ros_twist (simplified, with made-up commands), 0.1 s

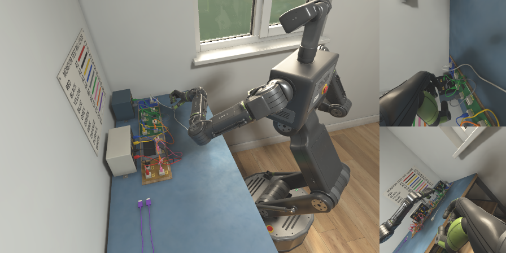R 280 -85 129, 0 100 -9, 100 0 -1, 9, tips 18 30 106, 18 64 108, 7 44 74, -10 40 66, -21 39 60. L 626 247 125, 50 68 -54, -83 56 -6, 14, tips 17 -27 106, 17 -67 108, 6 -44 74, -10 -40 66, -21 -39 59. Base. Camera -269 936 898, 56 -52 -65, -73 -68 -9

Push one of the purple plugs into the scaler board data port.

right_twist: {linear: {x: -0.005, y: 0.007, z: 0.002}, angular: {x: 0.00, y: 0.00, z: 0.00}}
right_gripper: {position: 0.009}
right_thumb: {thumb_x: 0.000, thumb_y: 0.000, thumb_z: 0.000}
right_index: {index_x: 0.000, index_y: 0.000, index_z: 0.000}
right_middle: {middle_x: 0.000, middle_y: 0.000, middle_z: 0.000}
right_ring: {ring_x: 0.000, ring_y: 0.000, ring_z: 0.000}
right_little: {little_x: 0.000, little_y: 0.000, little_z: 0.000}
left_twist: {linear: {x: -0.085, y: 0.129, z: -0.012}, angular: {x: -1.02, y: -0.30, z: 0.12}}
left_gripper: {position: 0.015}
left_thumb: {thumb_x: 0.000, thumb_y: 0.000, thumb_z: 0.000}
left_index: {index_x: 0.000, index_y: 0.000, index_z: 0.000}
left_middle: {middle_x: 0.000, middle_y: 0.000, middle_z: 0.000}
left_ring: {ring_x: 0.000, ring_y: 0.000, ring_z: 0.000}
left_little: {little_x: 0.000, little_y: 0.000, little_z: 0.000}
cmd_vel: {linear: {x: 0.000, y: 0.000}, angular: {z: 0.00}}
